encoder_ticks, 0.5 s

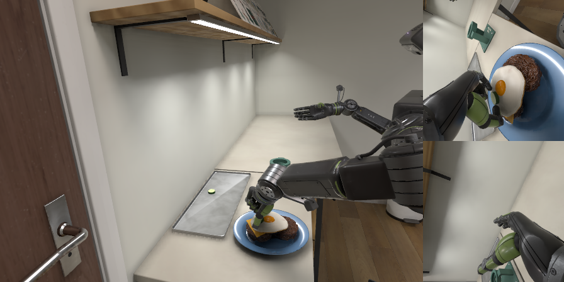R joints 14 51 5 108 -76 43 -112, 509 -258 254, 21 97 15, 94 -15 -29, 96, tips 15 -12 123, 21 106 124, 4 106 125, -13 107 122, -28 104 102. L joints 50 105 -71 120 -62 30 103, 361 406 47, 36 17 -92, -42 91 0, 23, tips 17 -20 106, 17 -74 108, 6 -43 74, -10 -40 66, -22 -40 60. Torso joints 319. Base. Camera -31 987 518, 66 -69 -30, -74 -67 -7
2207,2630,2106,3278,1186,2538,779,96,15,-12,123,21,106,124,4,106,125,-13,107,122,-28,104,102,2617,3247,1238,3411,1339,2387,3221,23,17,-20,106,17,-74,108,6,-43,74,-10,-40,66,-22,-40,60,319,0,0,2048

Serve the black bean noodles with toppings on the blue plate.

2207,2630,2106,3278,1186,2538,779,96,15,-12,123,21,106,124,4,106,125,-13,107,122,-28,104,102,2623,3259,1264,3418,1343,2412,3237,23,17,-21,106,17,-74,108,6,-43,74,-10,-40,66,-21,-40,60,319,0,0,2048
